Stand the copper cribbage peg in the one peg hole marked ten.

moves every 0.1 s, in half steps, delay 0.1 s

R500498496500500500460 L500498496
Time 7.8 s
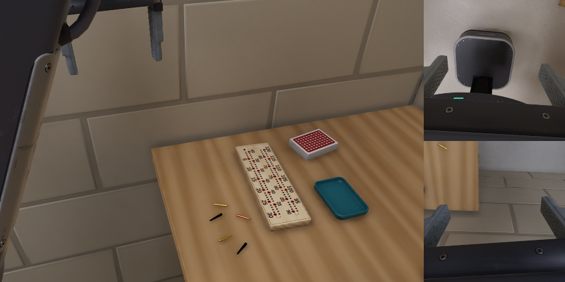C537 R463558373500600500409500458110e477495295 L373562338500600500591500542110e350494263

R504502498500504500460
R510508497502510500460
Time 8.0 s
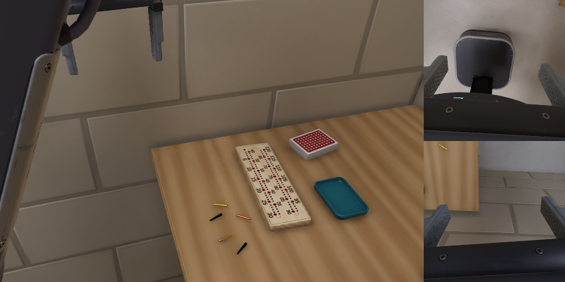C537 R463558372500600500409500459110e477495295 L373562337500600500591500542110e350494263

R522520496504518502500
R536532495504528502500
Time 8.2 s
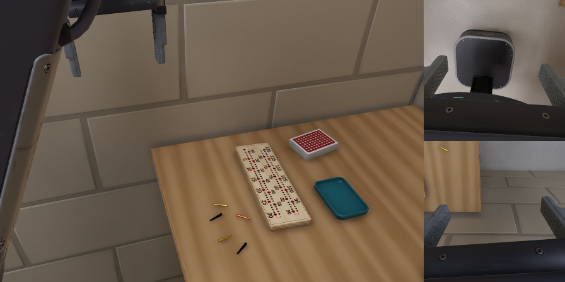C537 R465559373500600501407500462105e477495295 L373562337500600500591500542110e350494263

R546540495504536502460
R546542495506538502461 L498500498
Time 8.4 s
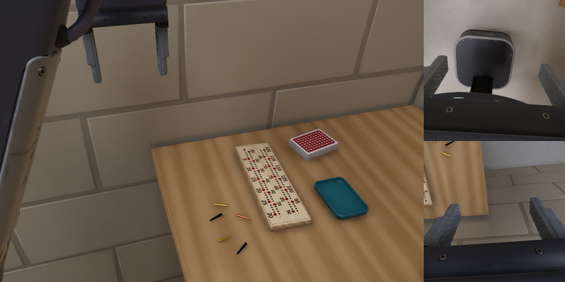C537 R469563372499600502404500473076e477494294 L373562337500600500591500542110e350494263

R546542495506538500500
R544542495506538500500
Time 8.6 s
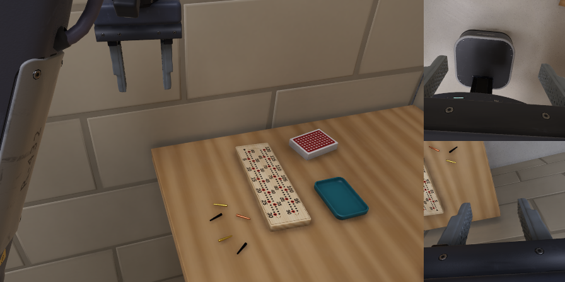C537 R474568372499600504401500486047e477494293 L373562337500600500591500542110e350494263

R544542495506540500500
R544540493508540499500 L500498498
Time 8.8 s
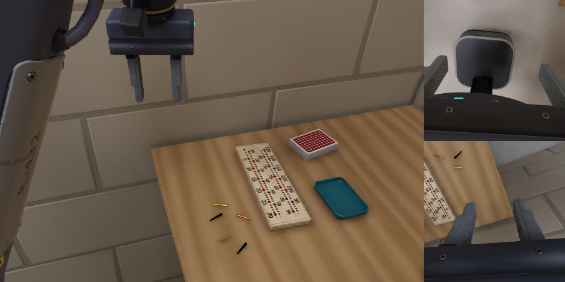C537 R478572372500600506400500500044e478494292 L373563337500600500591500542110e350494263

R540538493508538499500
R538536495506538498500
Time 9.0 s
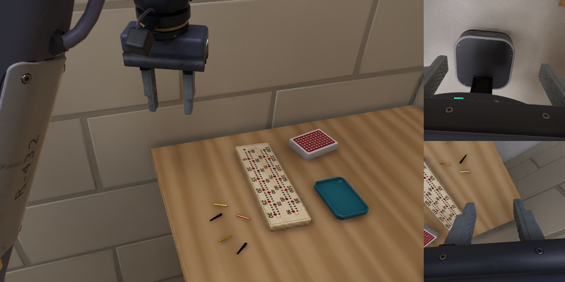C537 R483577372501600509401500515044e478494292 L373562338500600500591500542110e350494263

R538538495506540498500
R538538495506540498500
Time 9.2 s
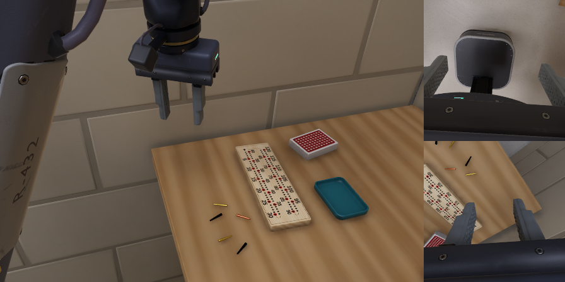C537 R488582372504599511405500532044e479495293 L373562338500600500591500542110e350494263

R536536493506538498500
R534536494506538498500
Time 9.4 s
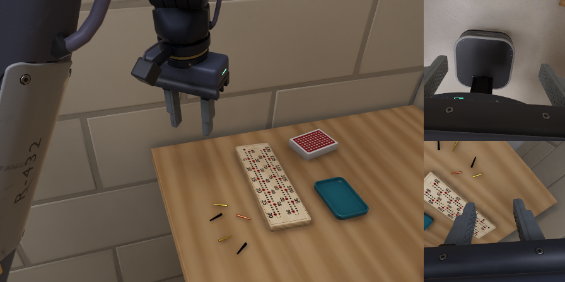C537 R492586371506599512411500545044e479495293 L373562338500600500591500542110e350494263

R531534492506538496500
R530534492504538496500
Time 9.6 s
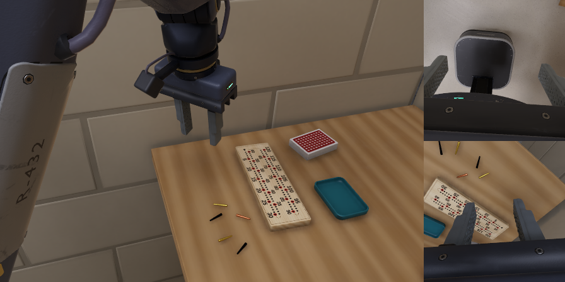C537 R495589371508599513416500554044e479495294 L373562338500600500591500542110e350494263

R528532494504538496500
R528534494506540496500
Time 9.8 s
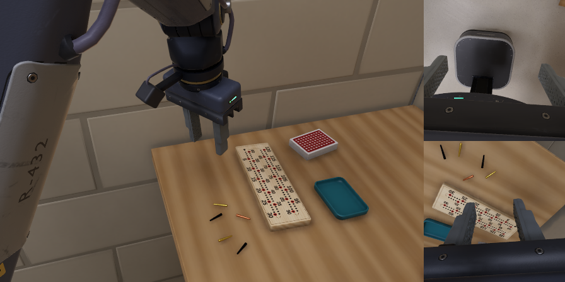C537 R498593370511599512424500565044e480496295 L373562338500600500591500542110e350494263

R526532494506540496500
R526532492504540496500
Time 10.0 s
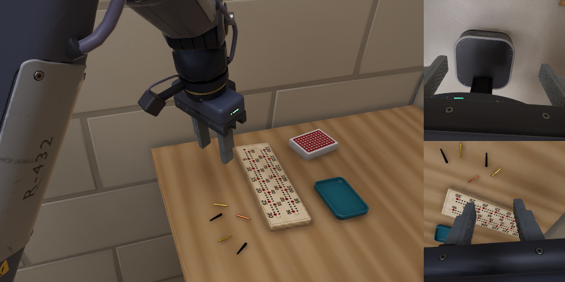C537 R501597370514598513435500576044e480497297 L373562338500600500591500542110e350494263

R524530494504538494500
R522530494504538494500
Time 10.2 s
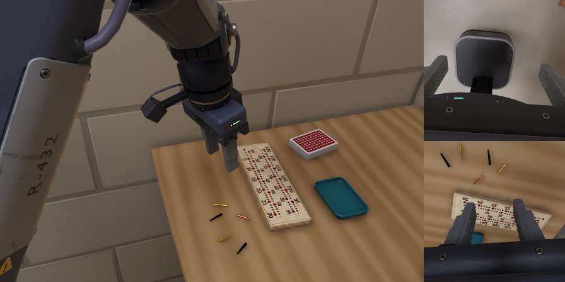C537 R503600370517598511446500584044e480498299 L373562338500600500591500542110e350494263

R520528495504538494500
R518528493502540494500
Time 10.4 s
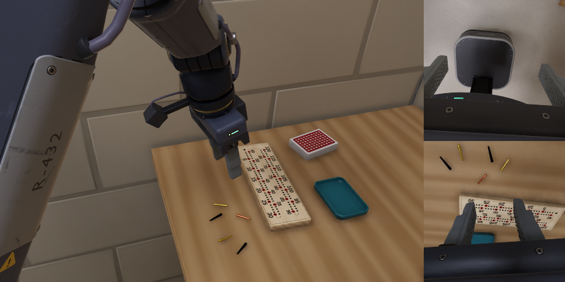C537 R506604369522597509461500592044e480500303 L373562338500600500591500542110e350494263

R518526493502538494500e504516526
R516528493502540494500
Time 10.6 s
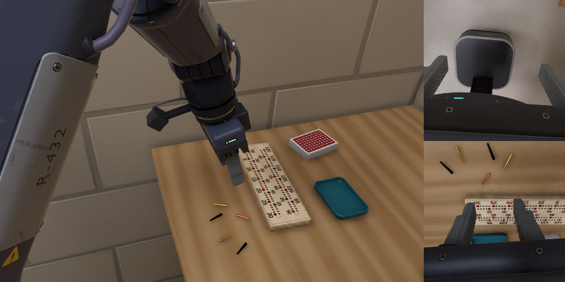C537 R508606369524597507471500596044e480500304 L373562338500600500591500542110e350494263

R516526493502540494500
R512524495502538494500
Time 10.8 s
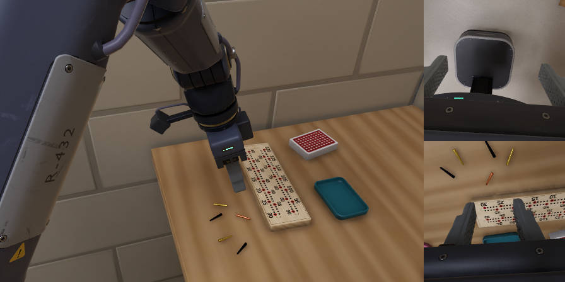C537 R509610368527596504485500599044e480502307 L373562338500600500591500542110e350494263

R510524493502538494500
R510524493500538494500
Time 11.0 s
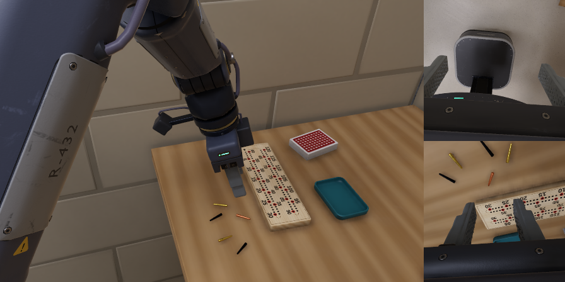C537 R511612368529596500499500600044e479504310 L373562338500600500591500542110e350494263

R508524493500540494500
R506524496500540494500
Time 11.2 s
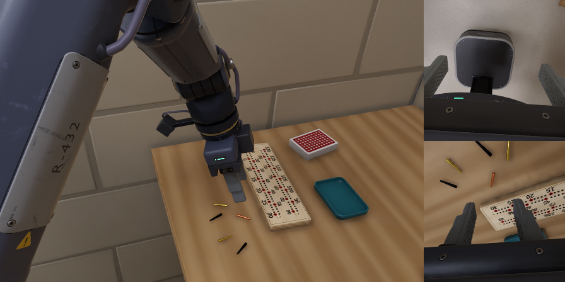C537 R512615368531595496513500599044e479506313 L373562338500600500591500542110e350494263

R506526494500534494500
R504530496500522496500
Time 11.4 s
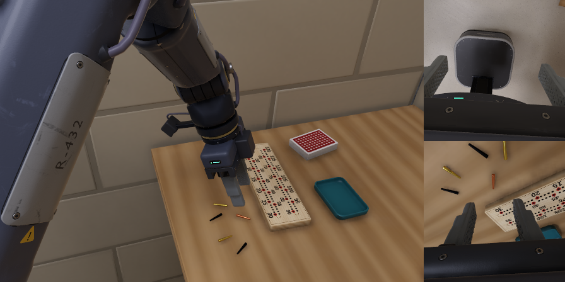C537 R512618367532594491527500596044e478508317 L373562338500600500591500542110e350494263

R504528496500510498500
R502518498
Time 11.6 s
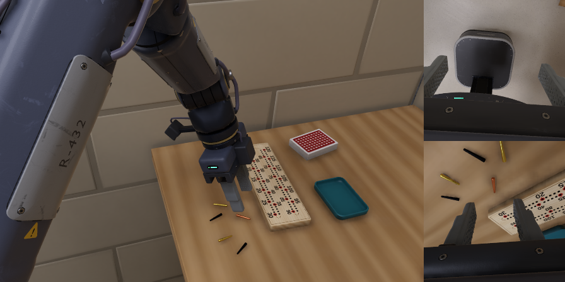C537 R513621367532594489533500594044e477510320 L373562338500600500591500542110e350494263

hold
R500500498500500500500
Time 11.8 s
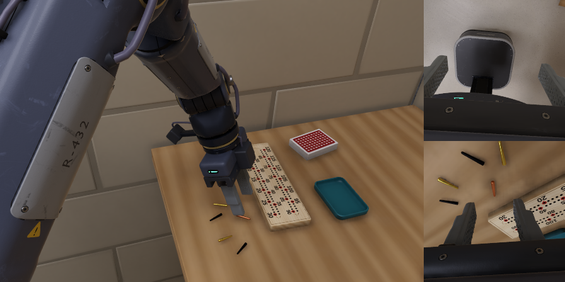C537 R513623367532594489534500594044e477512321 L373562338500600500591500542110e350494263

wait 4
R498496496
R498496494
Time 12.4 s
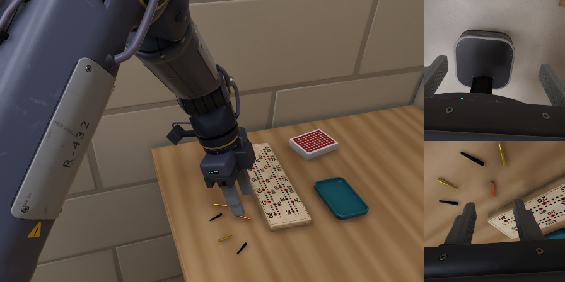C537 R513623367532594488534500594044e477512321 L373562338500600500591500542110e350494263

hold
hold
